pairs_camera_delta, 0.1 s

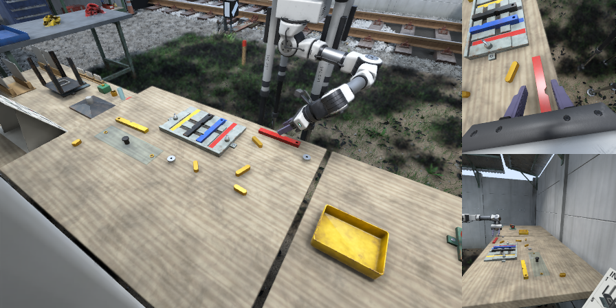R 212 -104 899, -55 30 78, 54 -59 60, 48. Base. Camera 615, 0 -72 -70

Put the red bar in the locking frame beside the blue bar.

position x=+0 y=+3 z=+2 rotation rx=-0.2 ry=+0.6 rz=-0.1 | base forward=+0 left=+0 turn_left=+0.0
